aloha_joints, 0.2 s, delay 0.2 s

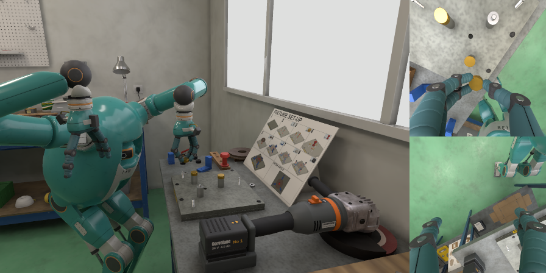R joints -57 88 120 128 -56 108 128, 257 -399 207, 0 0 -100, 0 100 0, 126, tips 0 -75 146, 12 74 147, -12 74 147. L joints 141 30 -83 88 -68 87 -37, 431 -98 127, -1 0 -100, -57 -82 1, 15, tips 0 16 145, 12 -16 146, -12 -17 146. Torso joints 340. Base. Camera 747 -957 455, -26 93 -26, 96 26 -1
[2.455, 0.522, -1.443, 1.540, -1.179, 1.522, -0.650, 0.12, 0.000, 0.016, 0.145, 0.012, -0.016, 0.146, -0.012, -0.017, 0.146, -0.987, 1.540, 2.088, 2.236, -0.969, 1.891, 2.225, 1.00, 0.000, -0.075, 0.146, 0.012, 0.074, 0.147, -0.012, 0.074, 0.147, 0.340, 0.000, 0.000, 0.000]

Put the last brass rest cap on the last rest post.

[2.461, 0.233, -1.485, 0.989, -1.199, 1.572, -0.675, 0.01, 0.000, -0.007, 0.132, 0.012, 0.001, 0.139, -0.012, 0.001, 0.138, -0.986, 1.539, 2.088, 2.236, -0.968, 1.890, 2.225, 1.00, 0.000, -0.075, 0.146, 0.012, 0.074, 0.147, -0.012, 0.074, 0.147, 0.340, 0.000, 0.000, 0.000]
